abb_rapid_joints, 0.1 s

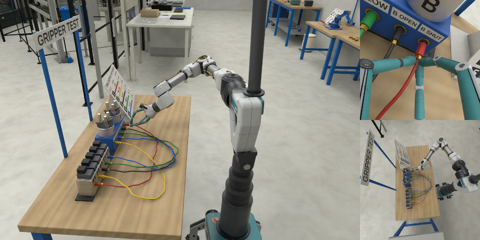R joints 94 82 -105 123 -149 58 -16, 584 -417 56, 73 -22 -64, -23 -97 7, 2, tips 0 -14 198, 4 1 198, -3 1 198. Torso joints 299. Base. Camera 386 1064 917, -6 -87 -49, -100 6 1
MoveAbsJ [94.4,82.0,-105.1,123.0,-149.1,58.2,-16.3], vmax, fine, tool0;
g_MoveTo 1.8;
Set_thumb [0.0,-14.2,198.2];
Set_index [4.0,1.0,198.5];
Set_middle [-3.4,1.0,198.3];
Set_torso [299.4];
Set_base [0.0,0.0,0.0];

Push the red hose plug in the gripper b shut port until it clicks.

MoveAbsJ [94.5,81.4,-104.9,121.8,-148.5,57.7,-16.9], vmax, fine, tool0;
g_MoveTo 1.4;
Set_thumb [0.0,-12.7,198.8];
Set_index [3.6,2.1,198.6];
Set_middle [-3.5,2.1,198.4];
